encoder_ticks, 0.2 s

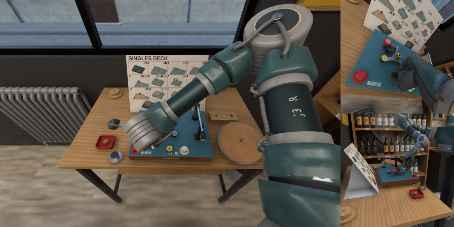R joints 116 24 -122 131 -111 86 -41, 426 -54 895, -1 0 -100, 85 -52 0, 10, tips 15 30 124, 15 66 126, 7 44 65, -10 41 58, -21 41 52. Torso joints 622. Base. Camera 131 -22 1345, 68 -18 -71, -26 -97 0
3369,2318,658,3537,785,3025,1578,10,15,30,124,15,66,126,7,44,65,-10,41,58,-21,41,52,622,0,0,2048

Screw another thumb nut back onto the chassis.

3402,2412,632,3513,712,2908,1343,0,15,35,123,15,60,124,7,44,66,-10,42,59,-22,41,54,622,0,0,2048
